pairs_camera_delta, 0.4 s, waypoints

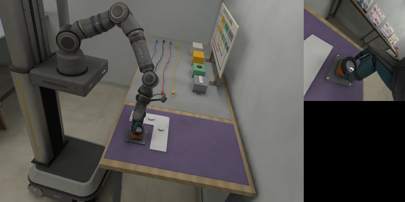R -62 118 943, -12 80 59, -42 49 -76, 34, tips 12 8 105, 13 70 105, 5 38 53. Base. Camera 701, 13 -80 -58

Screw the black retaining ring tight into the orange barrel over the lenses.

position x=+1 y=+0 z=+0 rotation rx=-2.8 ry=+17.2 rz=+12.6 grip=-15 thumb thumb_x=+2 thumb_y=+15 thumb_z=-1 index index_x=+1 index_y=-12 index_z=-1 middle middle_x=+0 middle_y=+0 middle_z=+1
